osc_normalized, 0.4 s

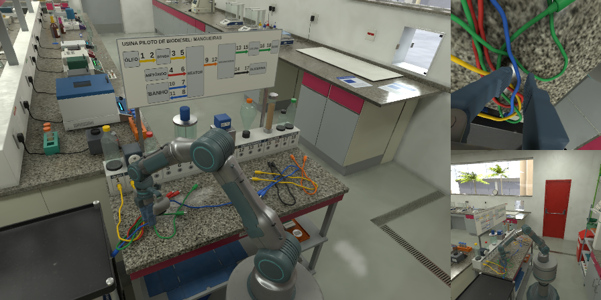R 421 365 41, -18 -4 -98, -88 -44 18, 26. Base. Camera -452 389 962, 78 -30 -55, -33 -94 4

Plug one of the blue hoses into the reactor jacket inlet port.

[-0.003, -0.006, -0.035, 0.000, 0.000, 0.000, 0.42, 0.000, 0.000, 0.000]
